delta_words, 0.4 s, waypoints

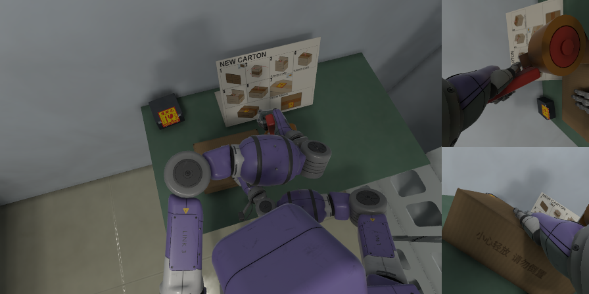R 62 941 242, -23 88 40, -31 -46 83, 30, tips 57 103 74, 27 143 97, 4 154 101, -18 145 95. L 101 662 316, -78 58 23, -28 1 -96, 0, tips 63 -97 78, 21 -43 78, 5 -42 72, -12 -44 67. Base. Camera 987, 0 94 35, 100 0 0

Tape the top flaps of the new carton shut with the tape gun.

R right 2 down 9 near 3 tipnear 1 tipright 1 close 2t498500501i501501499m501495505r501496504 L left 47 down 11 near 12 tipaway 1 tipright 6t501502501i501501494m500498494r500499497 B500500500
